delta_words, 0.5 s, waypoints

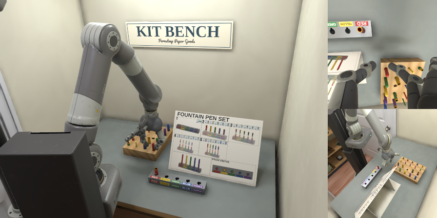R -110 745 1073, -7 100 3, -90 -8 43, 33, tips 0 -29 176, 30 124 158, 0 27 178, -30 123 158. Base. Camera 875, -3 45 89, 100 6 0

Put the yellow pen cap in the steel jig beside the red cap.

R left 21 up 3 away 113 cw 47 open 1t500499500i500501499m500501500r500501499 B500500500
